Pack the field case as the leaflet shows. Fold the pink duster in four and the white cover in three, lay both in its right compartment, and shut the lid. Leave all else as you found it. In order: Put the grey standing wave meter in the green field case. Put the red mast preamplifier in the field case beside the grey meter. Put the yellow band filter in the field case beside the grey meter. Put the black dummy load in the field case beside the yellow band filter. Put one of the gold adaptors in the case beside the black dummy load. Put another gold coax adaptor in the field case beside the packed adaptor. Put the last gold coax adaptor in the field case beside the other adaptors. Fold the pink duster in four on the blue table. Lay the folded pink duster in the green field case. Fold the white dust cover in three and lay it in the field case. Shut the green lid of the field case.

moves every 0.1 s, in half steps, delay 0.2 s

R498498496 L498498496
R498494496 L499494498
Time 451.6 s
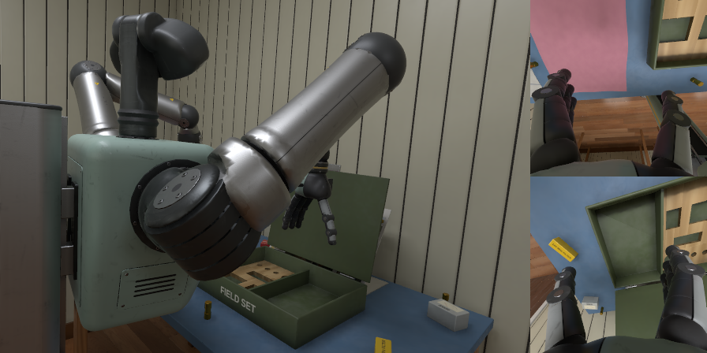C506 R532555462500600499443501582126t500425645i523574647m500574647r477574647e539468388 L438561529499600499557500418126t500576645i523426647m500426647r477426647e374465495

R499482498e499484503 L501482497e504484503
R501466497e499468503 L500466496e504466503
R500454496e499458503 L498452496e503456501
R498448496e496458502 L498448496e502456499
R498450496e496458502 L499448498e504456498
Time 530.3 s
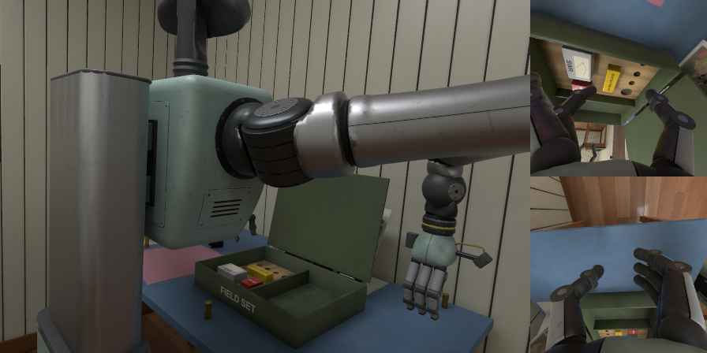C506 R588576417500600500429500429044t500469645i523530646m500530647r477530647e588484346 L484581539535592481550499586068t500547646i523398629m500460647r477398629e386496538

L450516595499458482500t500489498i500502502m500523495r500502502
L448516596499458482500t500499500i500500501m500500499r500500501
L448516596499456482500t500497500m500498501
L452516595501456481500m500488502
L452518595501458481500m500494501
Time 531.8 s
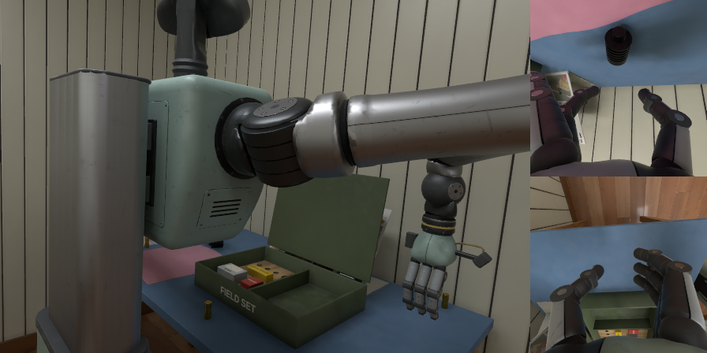C506 R588575417500600500429500429044t500469645i523530646m500530647r477530647e588484346 L455592600565571527462500592057t500539645i523399631m500463647r477399631e368503526

hold
L503496497
L503496495
hold
hold
L502516493
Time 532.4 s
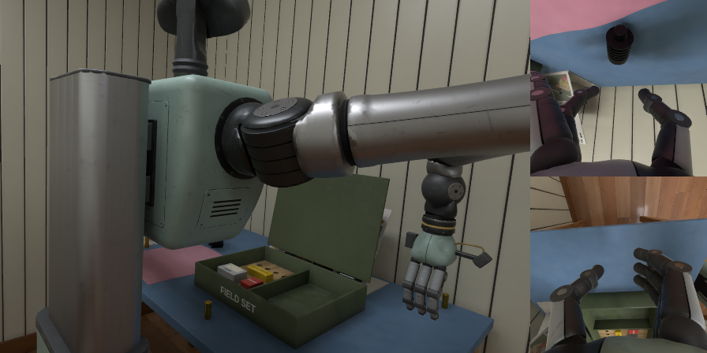C506 R588576417500600500429500429044t500469645i523530646m500530647r477530647e588484346 L456591599565571527462500592057t500539645i523399631m500463647r477399631e367503526

L504534491500502500500
L503542489
L504540491
L502536491
L500528494
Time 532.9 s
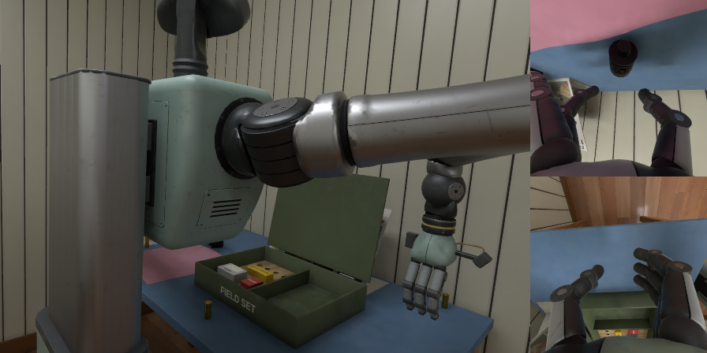C506 R588576417500600500429500429044t500469645i523530646m500530647r477530647e588484346 L457600598565571526463500593057t500539645i523399631m500463647r477399631e371504528

L499528496
L499526498
L499526498
L498524499
L499514498
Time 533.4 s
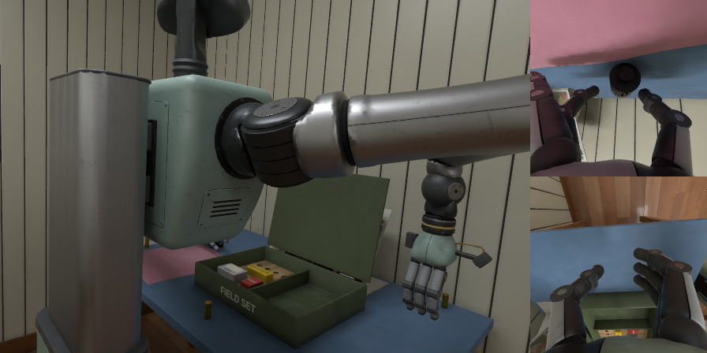C506 R588575417500600500429500429044t500469645i523530646m500530647r477530647e588484346 L457608597565571526463500593057t500539645i523399631m500463647r477399631e374506531

hold
L499498498
hold
Lt500498500i500498498m500502500r500498498
Lt500495500m500505500
Lt500491500m500509500
Lt500489500m500511500
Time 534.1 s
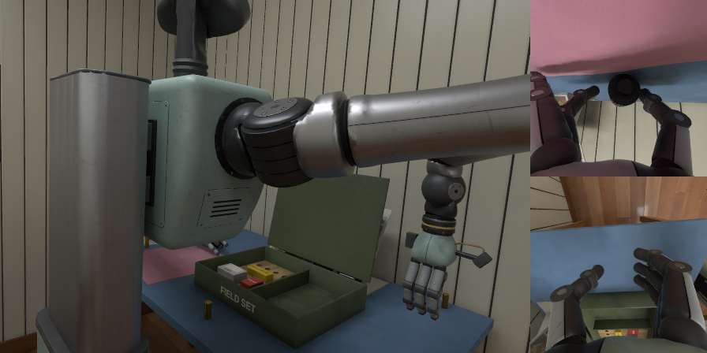C506 R588575417500600500429500429044t500469645i523530646m500530647r477530647e588484346 L457610597565571526463500593054t500538645i523400631m500465647r477400631e375507532

Lt500496499i500498498m500506499
Lt500485496i500500499m500521494r500500499
Lt500475491i500502502m500536484r500502502
Lt500467486i500505504m500544476r500505504
L499494498t500469487i500505504m500541477r500505504
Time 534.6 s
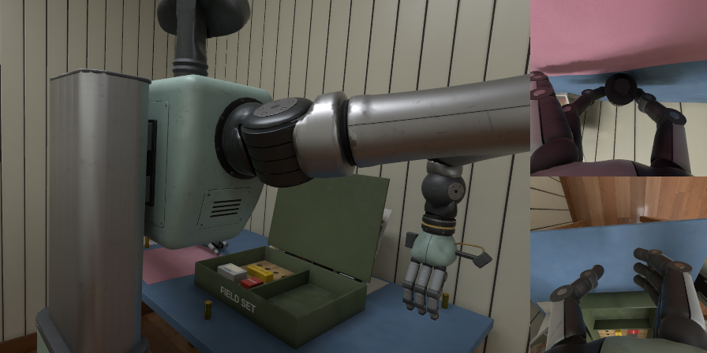C506 R588576417500600500429500429044t500469645i523530646m500530647r477530647e588484346 L457610597565571526463500593033t500528644i523403634m500477645r477402634e375507532

L499474498t500471488i500506504m500540479r500506504
L499452498t500473490i500505503m500538482r500505504
L499438496t500475491i500504503m500536483r500504503
L499430498500502500500i500506504m500535484r500505503
L500432500501504502500t500477492m500534485r500502501
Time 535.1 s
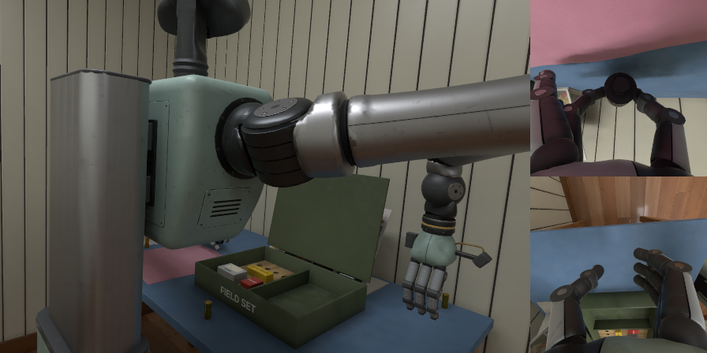C506 R588575417500600500429500429044t500469645i523530646m500530647r477530647e588484346 L457602597565571526463500593032t500527644i523410639m500476646r477409639e371505529

L505442503502508506500t500478493i500502501m500533486
L505462505502520520500t500479493m500532486r500503501
L508480506502534535500i500501500m500531487r500504502
L510492507500542544500t500480493i500502501m500530487r500505503
L513496509501546548500i500503502m500529488r500505503e594480560
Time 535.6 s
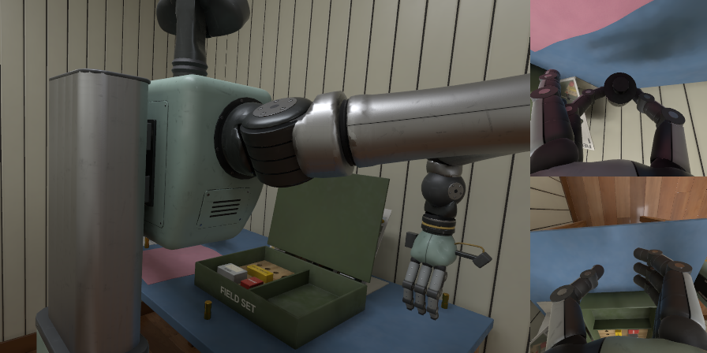C506 R588575417500600500429500429044t500469645i523530646m500530647r477530647e588484346 L457590599558579518478494597033t500527644i523414642m500476646r477415642e372502530

L515496508502548549500t500481494i500504502r500504502
L513496509504548551500i500502501r500502501
L512502505502548551500r500501500
L512502507504548551500i500501500r500501500
L514502506511548547500
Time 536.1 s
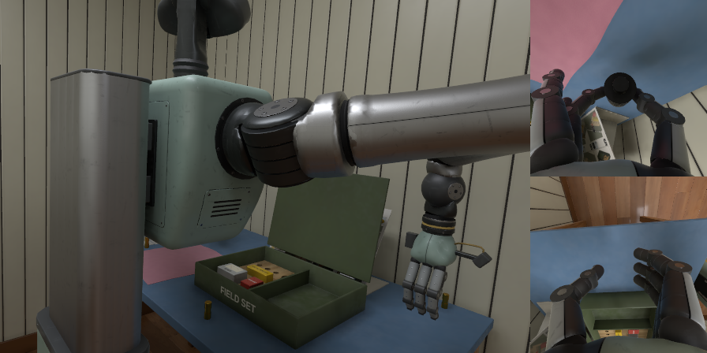C506 R588576417500600500429500429044t500469645i523530646m500530647r477530647e588484346 L459591601522598501525494597033t500527644i523418644m500476646r477420644e400496544

L512502505520546542500i500502501r500502501
L507504504529546537500i500503501m500528488
L507504504537548535500
L507506502538546533500
L509506502540546530500
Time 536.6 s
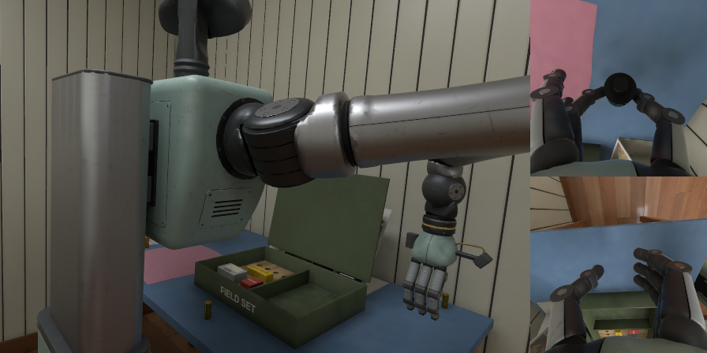C506 R588576417500600500429500429044t500469645i523530646m500530647r477530647e588484346 L462592604487597520566493575033t500527644i523422645m500476646r477422645e418492547

L507508502539546528500e507518504
L505512503537546529500e501532504
L501516502535542527500e501534504
L502518499532538524500e497538503
L502528501521524515500e501540498
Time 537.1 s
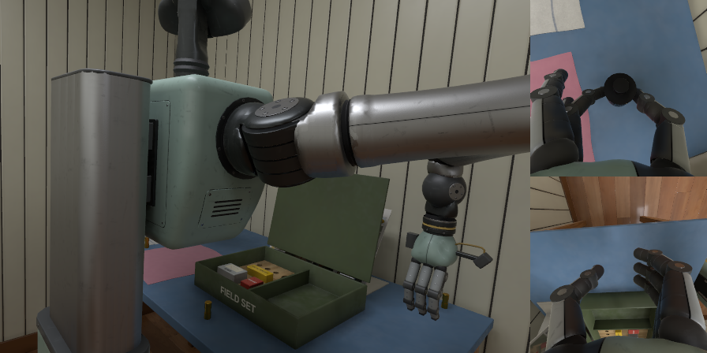C506 R588576417500600500429500429044t500469645i523530646m500530647r477530647e588484346 L464595606480578559593496537033t500527644i523422645m500476646r477422645e419496547

L501538504510510505500e508534500
L501542502502504501500
L500540500
L499524498
hold
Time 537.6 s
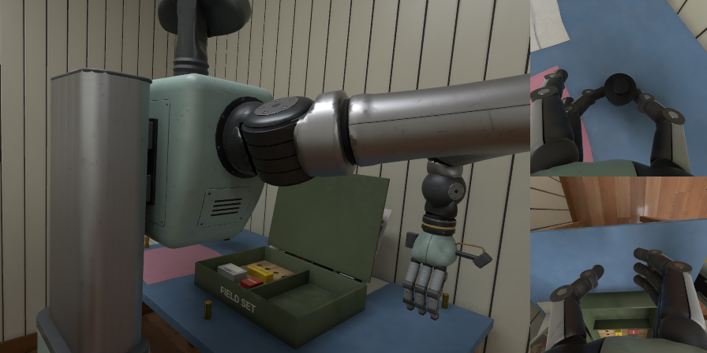C506 R588576417500600500429500429044t500469645i523530646m500530647r477530647e588484346 L464605607482571568597500525033t500527644i523422645m500476646r477422645e420504547

hold
hold
L498504499498500501500
L498510499494500500500
L499510498
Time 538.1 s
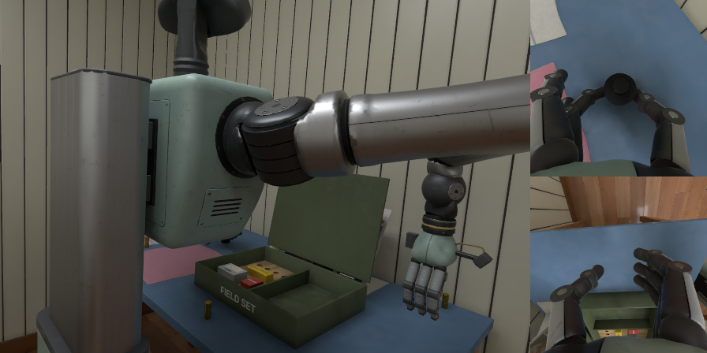C506 R588576417500600500429500429044t500469645i523530646m500530647r477530647e588484346 L464607607482571568597500525033t500527644i523422645m500476646r477422645e420505547

L500506500
L499506498
L499504498
hold
hold
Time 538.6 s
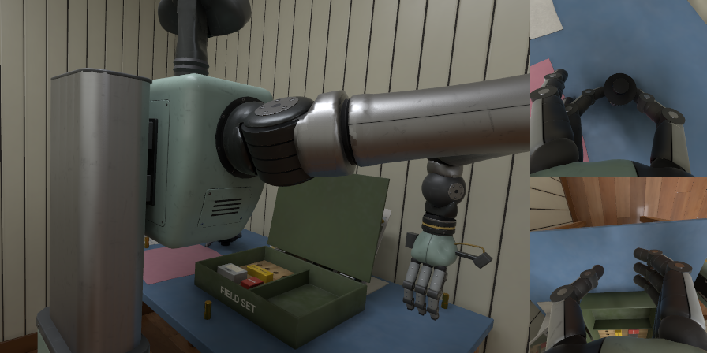C506 R588576417500600500429500429044t500469645i523530646m500530647r477530647e588484346 L464609607482573566597501525033t500527644i523422645m500476646r477422645e421506547

L498502499m500528489
L498502499499500498500t500488496i500494497m500519493r500496498
Lt500501500i500484491m500501499r500490494
Lt500510501i500482489m500488501r500481488
Lt500512501i500483489m500486501r500482488
Lt500511500i500488491m500487500r500487490
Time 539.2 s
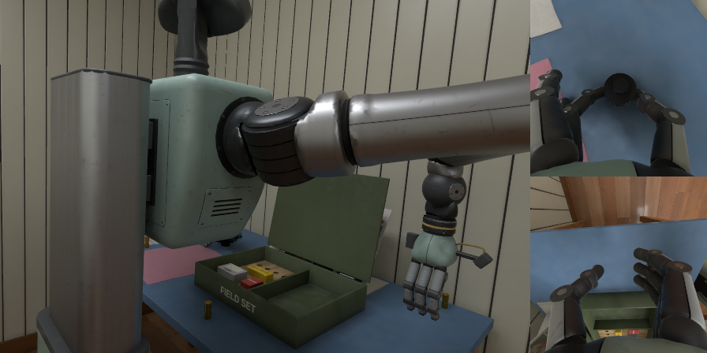C506 R588576417500600500429500429044t500469645i523530646m500530647r477530647e588484346 L464610607482573566597501525038t500530645i523409638m500473646r477412640e421506547

Lt500506500m500495500r500492494
Lt500502500
L499496498i500498498
L499482498
L499466498
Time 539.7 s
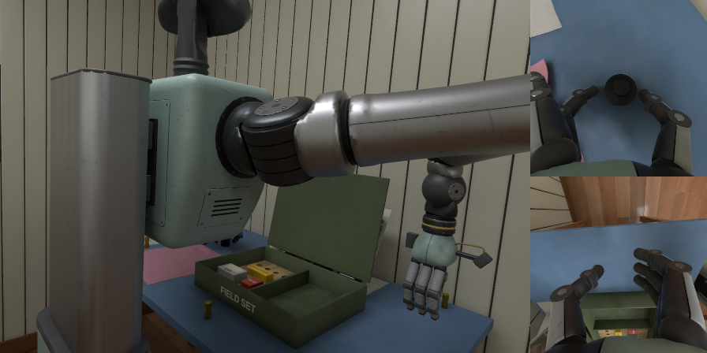C506 R588576417500600500429500429044t500469645i523530646m500530647r477530647e588484346 L464610607482573566597500525059t500539645i523399631m500463647r477397629e421506547

L498456499
L498456499
L498454499
L499456498
L498458499
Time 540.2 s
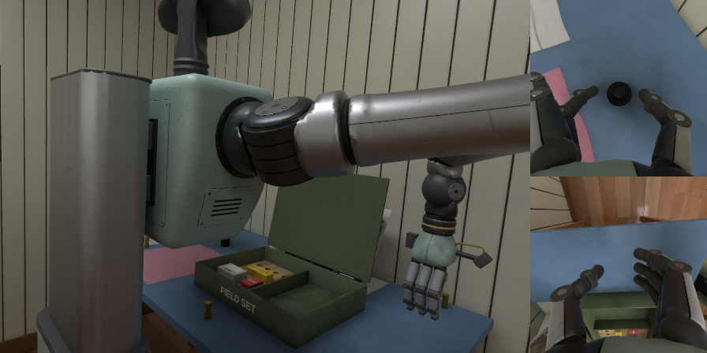C506 R588576417500600500429500429044t500469645i523530646m500530647r477530647e588484346 L464599606483573566597500525058t500539645i523399631m500463647r477397629e417501547

L498466499
L500478500
hold
L499498498
hold
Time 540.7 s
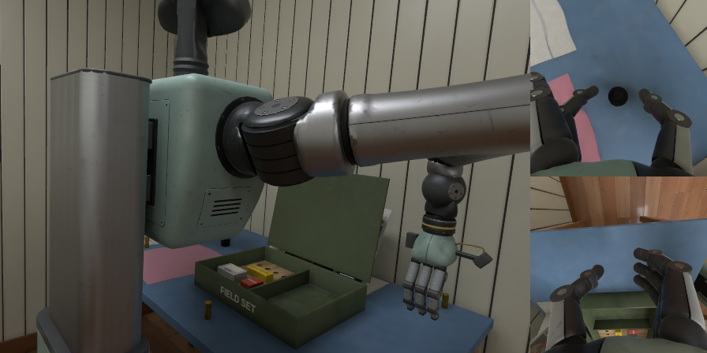C506 R588576417500600500429500429044t500469645i523530646m500530647r477530647e588484346 L464592607483573566597500525058t500539645i523399631m500463647r477397629e415499547

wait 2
L498498499
hold
L498500499
hold
L498498499
hold
Lt500501501i500499499m500498501r500502502
Lt500510503i500506505m500490503r500508507
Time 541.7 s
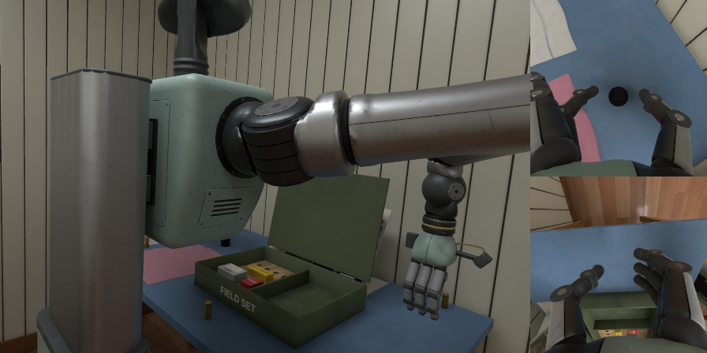C506 R588576417500600500429500429044t500469645i523530646m500530647r477530647e588484346 L464592607482573566597500525059t500539645i523399631m500463647r477397629e415499547

Lt500521503i500515510m500479502r500518512
Lt500530500i500522513m500470499r500520513
Lt500527498m500477498r500521511
Lt500519497i500508503m500484497
Lt500511497i500500499m500492498
Lt500505498i500497497
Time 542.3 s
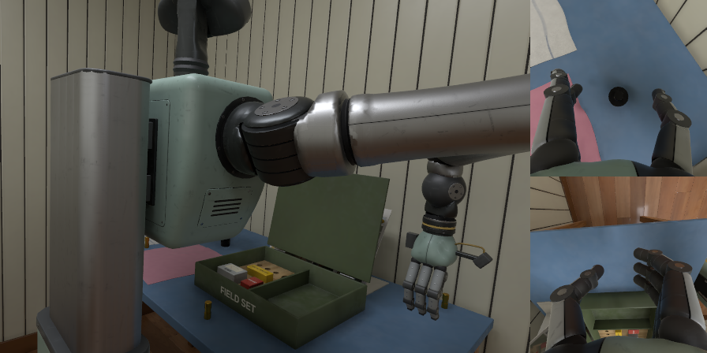C506 R588576417500600500429500429044t500469645i523530646m500530647r477530647e588484346 L464592607482573566597500525119t500569647i523425648m500432648r477421644e415499547

Lt500502499i500496497
L499496498495496497500t500497499i500502497m500504500r500505500
L500492500486488494500t500493500i500505497m500508500r500508500
L499488502474482491500t500491500i500509497m500510500r500510500
L499486504465476485500t500490500i500507498m500510500r500510500
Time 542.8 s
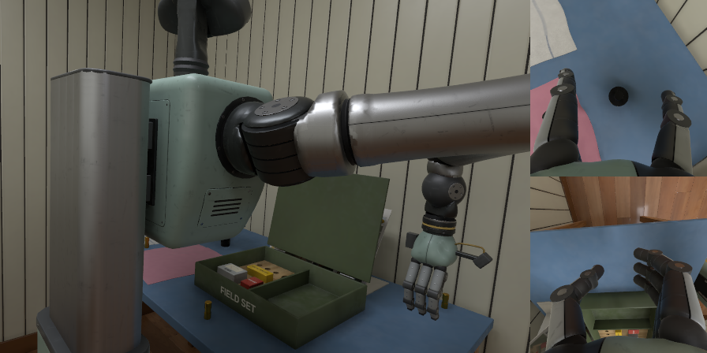C506 R588576417500600500429500429044t500469645i523530646m500530647r477530647e588484346 L464592607482575563596500527126t500573645i523430649m500429647r477429647e415498547

L501482504459470481500t500491500i500507499m500510500r500510500
L499480504457468479500t500492500i500508500m500511500r500510500
L497480505455466475500t500493500i500510500m500511500r500511500e532494501
L497484503458466470500t500494499i500511500m500512500r500511500e535486500
Re501500504 L499496502463470471500t500493499i500512500m500512500r500512500e538490502
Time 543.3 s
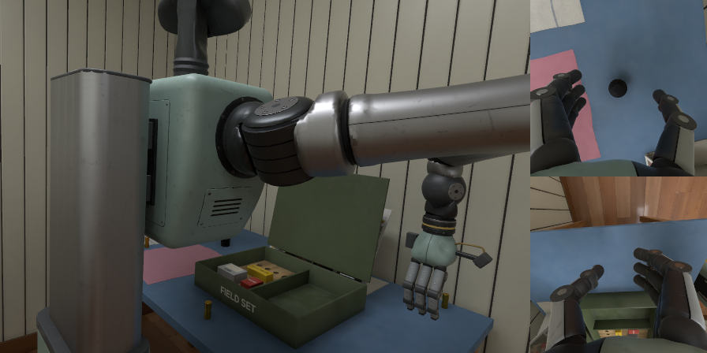C506 R588576417500600500429500429044t500469645i523530646m500530647r477530647e588484346 L464589607484594528586499552096t500560646i523443647m500446647r477444647e420496547

L499518502471476477500t500493499i500511500m500512500r500512500
L496532501482484487500t500492500i500511500m500505500r500505500
L500534500492494494500t500491500i500505500m500505500r500505500
L499530496t500490500i500505500r500504500
L499514496t500490500
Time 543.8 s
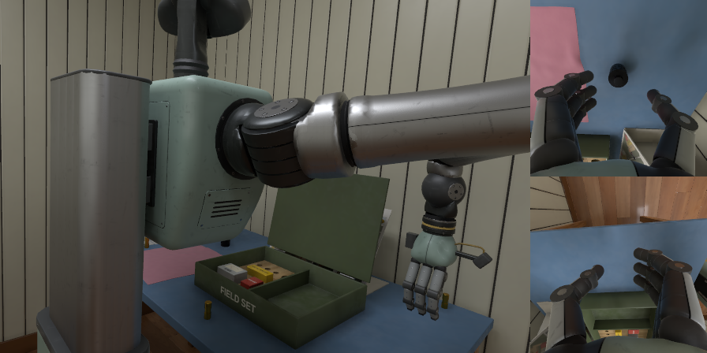C506 R588575417500600500429501429044t500469645i523530646m500530647r477530647e588484346 L464592608500600500571500570073t500551645i523459647m500460647r477459647e428499547

Lt500498500i500503500m500503500
Lt500487499i500509499m500509499r500509499
Lt500498500i500501500m500501500r500501500
Lt500496500i500501500m500501500r500501500
Lt500501500i500496500m500496500r500497500
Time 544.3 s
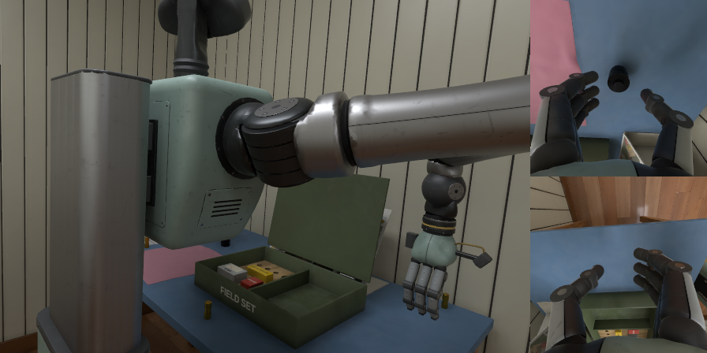C506 R588576417500600500429500429044t500469645i523530646m500530647r477530647e588484346 L464595608500600500572500570054t500539645i523466646m500467646r477466646e428500547

Lr500498500
Li500498500
hold
hold
L500512494
L500524492
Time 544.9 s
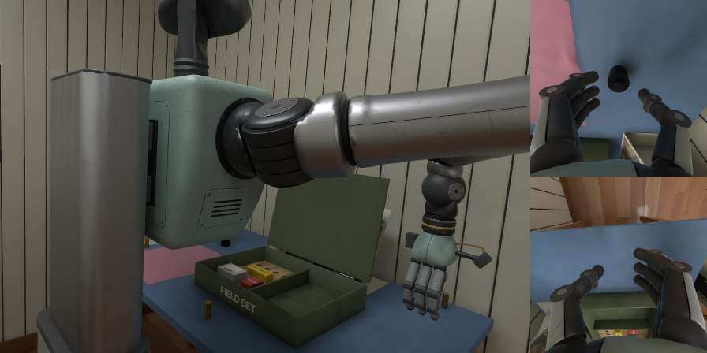C506 R588576417500600500429500429044t500469645i523530646m500530647r477530647e588484346 L464595608500600500572500570057t500538645i523463646m500463646r477464646e428500547

L500530492
L499530496
L499530498
L499526498
L499514496
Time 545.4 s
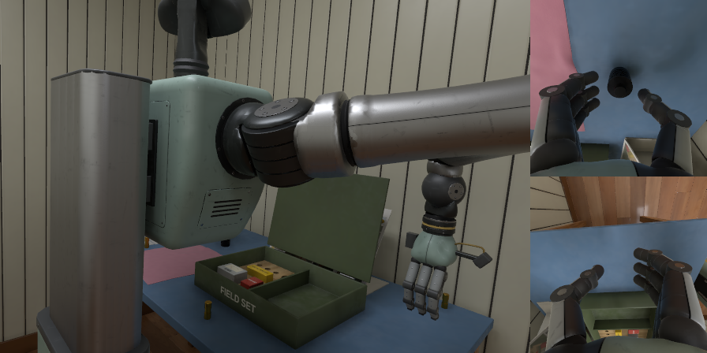C506 R588576417500600500429500429044t500469645i523530646m500530647r477530647e588484346 L464603607500600500572500570057t500539645i523463646m500463646r477464646e429504547

hold
hold
hold
hold
hold
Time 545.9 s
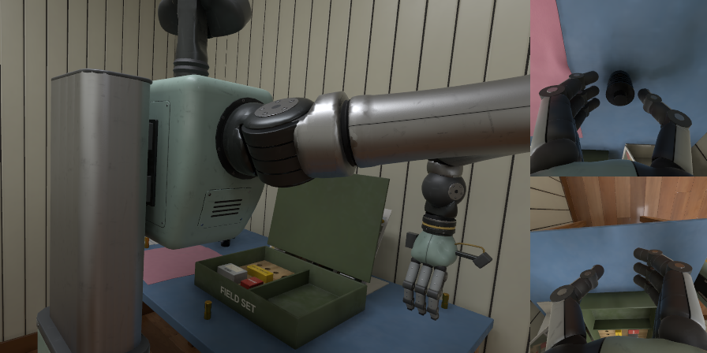C506 R588576417500600500429500429044t500469645i523530646m500530647r477530647e588484346 L464606607500600500572500570057t500539645i523463646m500463646r477464646e430505547

hold
Lt500497500i500503500m500503500r500503500
Lt500493500i500507500m500507500r500507500
Lt500490500i500510500m500510500r500510500
Lt500489500i500511500m500511500r500510500
Lt500492498i500504499m500504499r500504499
Lt500499500i500500501m500501500r500500501
Li500502500r500502500
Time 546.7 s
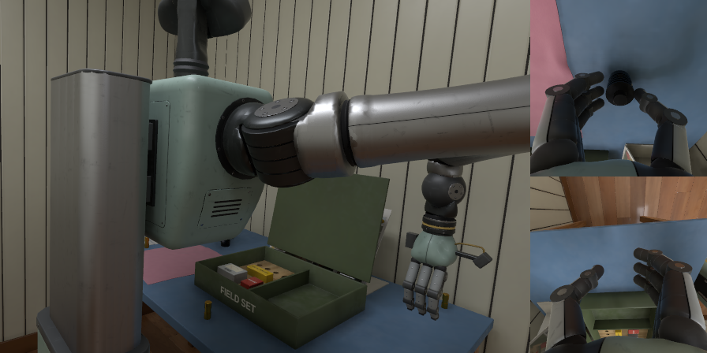C506 R588576417500600500429500429044t500469645i523530646m500530647r477530647e588484346 L465606607500600500572500570038t500529645i523473646m500474646r477474646e430505547

Lt500492498i500504499m500504499r500504499
Lt500481495i500510498m500510498r500509498
Lt500480494i500509498m500511498r500509498
L497486497t500486496i500505499r500505499
L497464497t500485495i500507498m500517496r500505499
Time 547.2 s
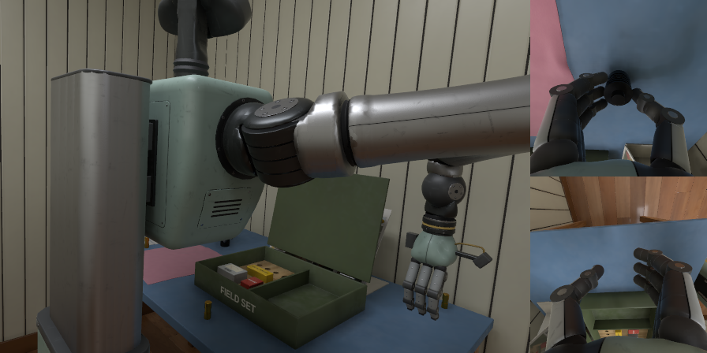C506 R588576417500600500429500429044t500469645i523530646m500530647r477530647e588484346 L465606607500600500572500570033t500524644i523479645m500472647r477479645e430505547

L499440498t500489497i500506499m500513497r500502500
L499420496t500493498i500504499m500511497r500499500
L502414485500502500500t500494499i500503500m500510498r500497501
L512422468500506500500t500495499i500502499m500509498e475454499
L521438442500510500500t500496499r500497501e463452496
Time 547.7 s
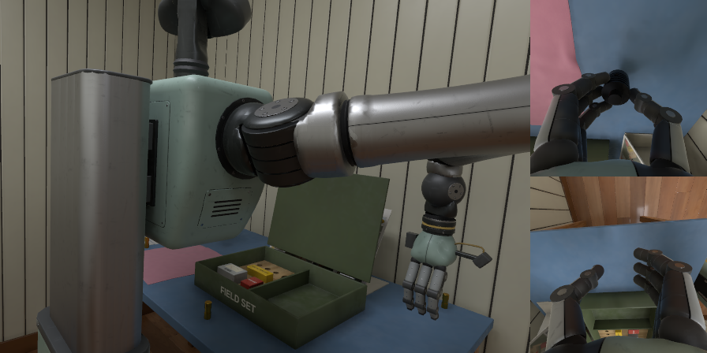C506 R588576417500600500429500429044t500469645i523530646m500530647r477530647e588484346 L465592607500600500572500570033t500523644i523479646m500472647r477483645e425497547

L532460414500516500500t500498500i500501500m500507499r500497501e465464495
L539474397498520501500t500498500i500499501r500497501e469474494
L543478394498520501500t500499500m500506499e482474495
L542480392498520501500i500499500r500498500e493478496
L541480395500520500500t500499499m500505499r500498500e503480497
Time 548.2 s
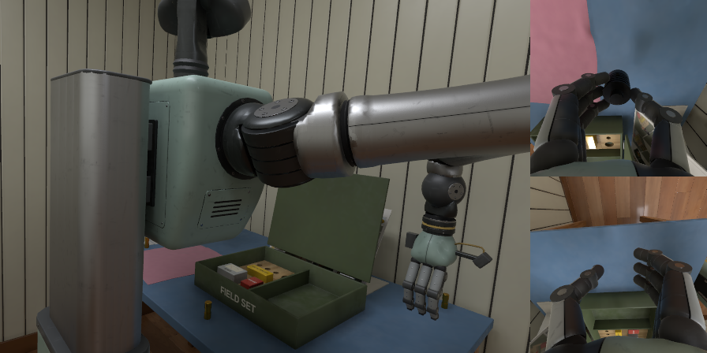C506 R588575417500600500429500429044t500469645i523530646m500530647r477530647e588484346 L473580587500600500580500559035t500525645i523478646m500472647r477479646e414487546

L544480394500522500500e512472497
L545480396498522501500i500499500m500504499e524472497
L552488400498520501500t500497499i500501500m500506499e537480500
L563498407498520501500t500493498i500503499m500507498r500502499e557492502
L573504413498522501500t500492498m500505499r500503499e575494501
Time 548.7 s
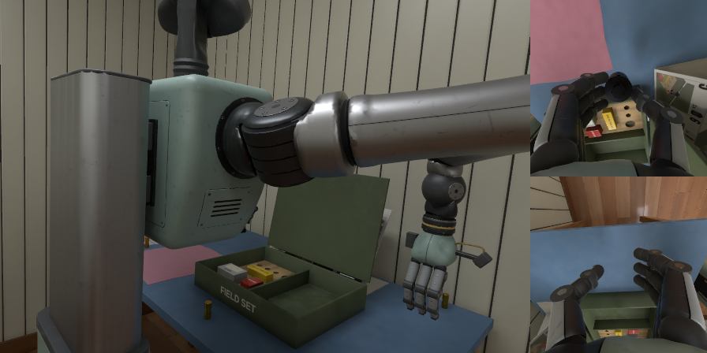C506 R588576417500600500429500429044t500469645i523530646m500530647r477530647e588484346 L485575559500600501590500543034t500526645i523477646m500474647r477477646e417481545

L579514419498522499500t500501501i500499501m500499501r500499501e584494497
L581516421499520498500m500497501e591500493
L580514423500520500500i500498501e595508490
L582516423500520500500i500499500e599506482
L554512449499512498500
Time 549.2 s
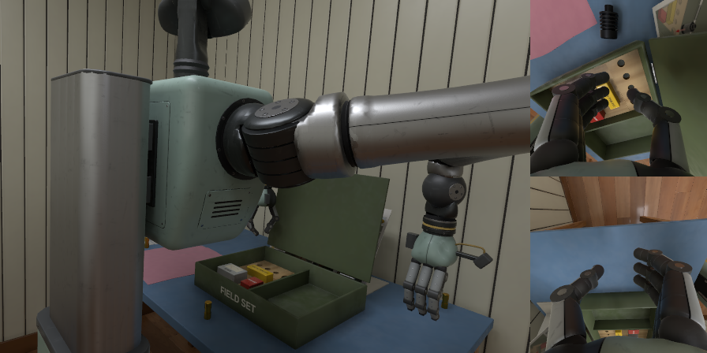C506 R588576417500600500429500429044t500469645i523530646m500530647r477530647e588484346 L506578537500600500597500524028t500523645i523477647m500477647r477477647e440480544

L519504480499506498500t500501500
hold
hold
L486498487500500500500
L478500475
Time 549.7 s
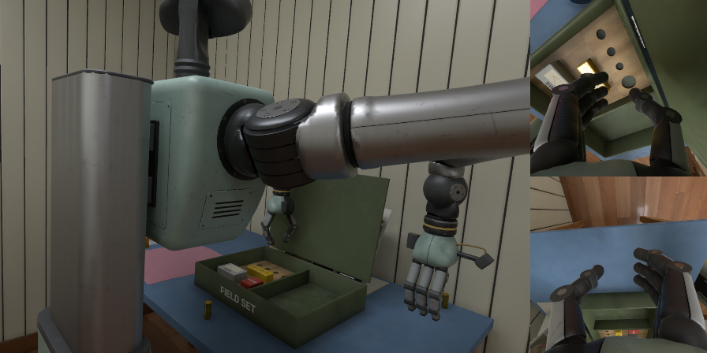C506 R588576416500600500429500429044t500469645i523530646m500530647r477530647e588484346 L515580528500600500599500516030t500525645i523477647m500477647r477477647e448480542

L474500474
L475498478
L484498488
hold
hold
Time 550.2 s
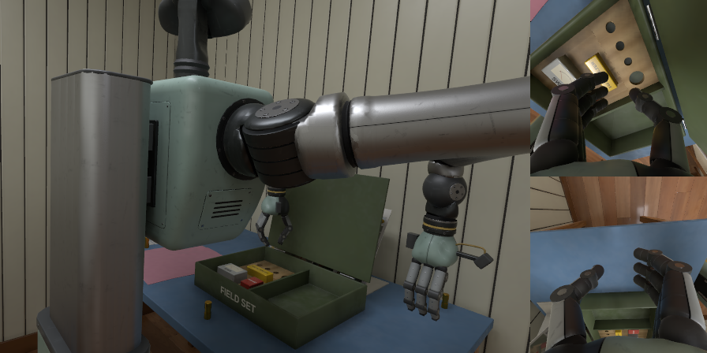C506 R588576416500600500429500429044t500469645i523530646m500530647r477530647e588484346 L510580522500600500599500516030t500525645i523477647m500477647r477477647e445480543

hold
hold
L496498499
Lt500503501i500496501m500497501r500496501
Lt500515504i500482503m500485503r500482503
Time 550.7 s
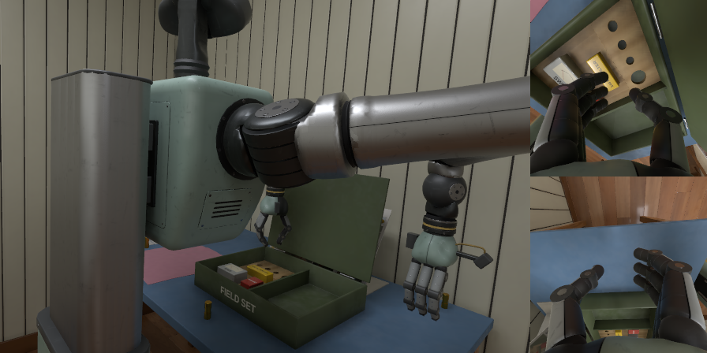C506 R588576416500600500429500429044t500469645i523530646m500530647r477530647e588484346 L510580523500600500599500516030t500525645i523477647m500477647r477477647e445480543

Lt500529505i500456501m500468504r500456501
Lt500541501i500434487m500458500r500434487
Lt500537497i500441480m500464496r500441480
hold
Lt500514495
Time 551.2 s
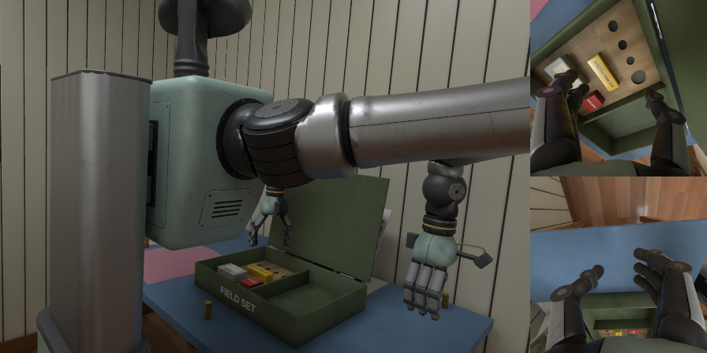C506 R588576416500600500429500429044t500469645i523530646m500530647r477530647e588484346 L510580523500600500599500516108t500561649i523414641m500435649r477414641e445480543

Lt500507497i500494495r500494495
hold
L490502507496498499500t500499499m500504500
L473506522489496497500t500494500m500507500
L452510543480496497500t500491500m500510500
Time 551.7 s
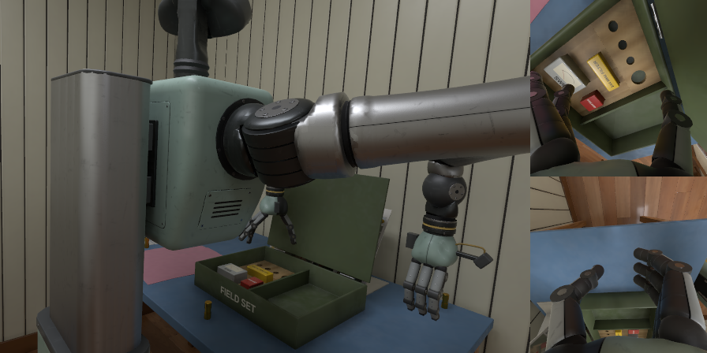C506 R588576416500600500429500429044t500469645i523530646m500530647r477530647e588484346 L510580523500600499599500517126t500574645i523398630m500427647r477398630e444481543

L434514560474494495500t500490500m500510500
L421518573467492495500t500491500m500510500
L414520579465492493500t500492500m500510500e412526504
L417520582463490494500t500494500m500511500e434520500
L422520585460490493500t500494499m500511500
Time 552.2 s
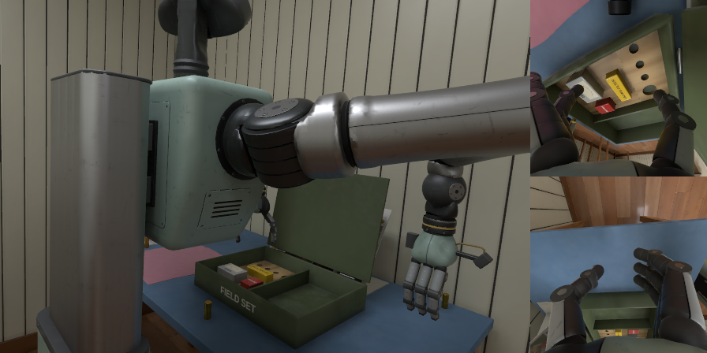C506 R588575417500600500429500429044t500469645i523530646m500530647r477530647e588484346 L492585539505596474597502523099t500561646i523398630m500443647r477398630e420488547

L450522581461490495500t500494499m500511500
L491520571465490495500t500493499m500511500e579522507
L521518560471492494500t500492500m500510500e613524501
L532512547477494494500t500491500m500505500
L534508532484496494500t500491500m500504500
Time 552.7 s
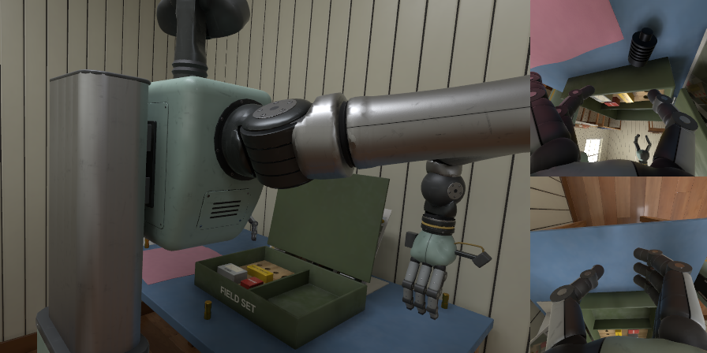C506 R588575417500600500429500429044t500469645i523530646m500530647r477530647e588484346 L483590559514581443595505531074t500552645i523398629m500460647r477398630e429494547

L521502517t500491500m500502500
Lt500501500m500504500
L498498499500498500500t500490499i500503502m500519496r500503502
Lt500498500i500499500m500500499r500499500
Lt500495500m500495501
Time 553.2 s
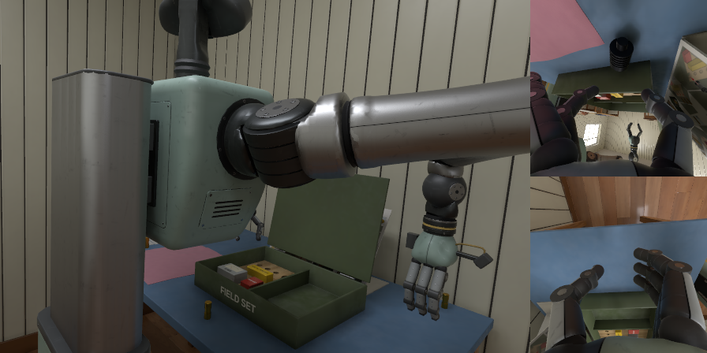C506 R588576416500600500429500429044t500469645i523530646m500530647r477530647e588484346 L488591564517576438595505532058t500543645i523399630m500468646r477399630e443498546

L499500496m500490502
L496514493500502500500
L493532490
L493540490500502500500
L493540491500502500500
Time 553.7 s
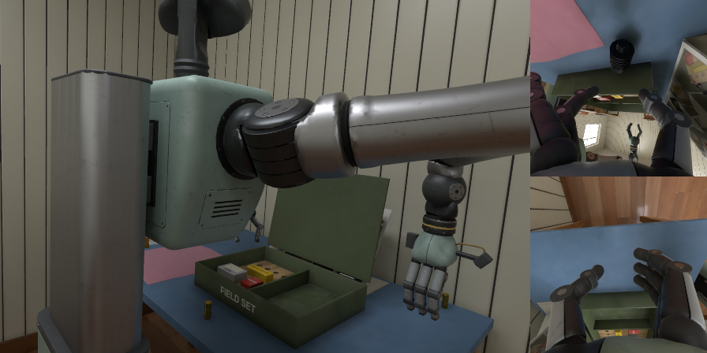C506 R588576417500600500429500429044t500469645i523530646m500530647r477530647e588484346 L488595563516576438595505532058t500539645i523398629m500463647r477398629e443500546

L496534493
L496530495
L499526496
L499526498
L498526499
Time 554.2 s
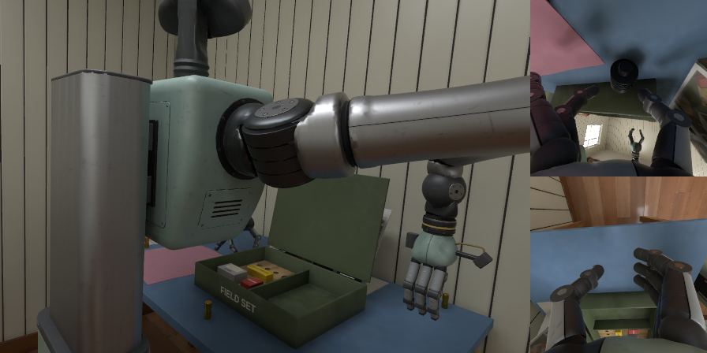C506 R588576417500600500429500429044t500469645i523530646m500530647r477530647e588484346 L487605562516576437595506530058t500539645i523398629m500463647r477398629e445507545

L497526497502500499500
L497516497
hold
L499498498
hold
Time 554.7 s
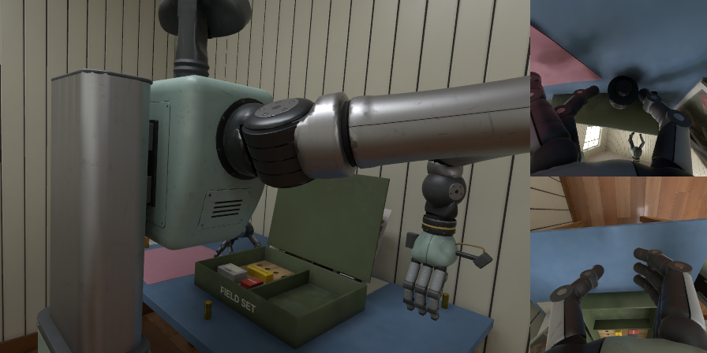C506 R588576417500600500429500429044t500469645i523530646m500530647r477530647e588484346 L487610562516577438595505530058t500539645i523398629m500463647r477398629e446511544

Lt500499500m500502500
Lt500495500m500505500
Lt500492500m500508500
Lt500489500m500511500
Lt500496499m500506499
Lt500487497i500503503m500519494r500504503
Lt500475491i500505505m500535484r500506505
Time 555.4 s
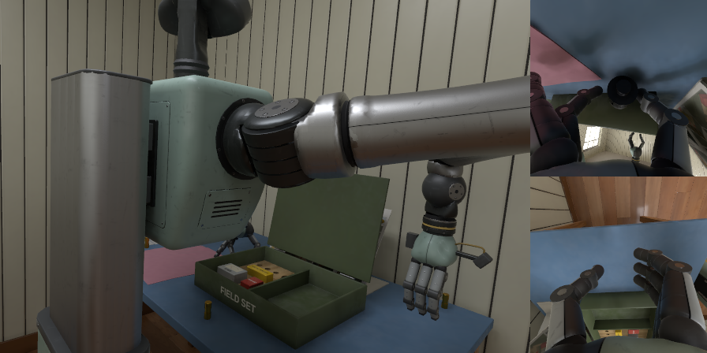C506 R588576417500600500429500429044t500469645i523530646m500530647r477530647e588484346 L487610562516577438595505530041t500531645i523398629m500472647r477398629e446511544

Lt500467486i500506505m500544475r500506505
L498494499i500506505m500542478r500506505
L498476499t500470487i500506505r500506505
L499456498t500472489i500507505m500540480r500507505
L499440498t500473489i500507505m500539480r500507504
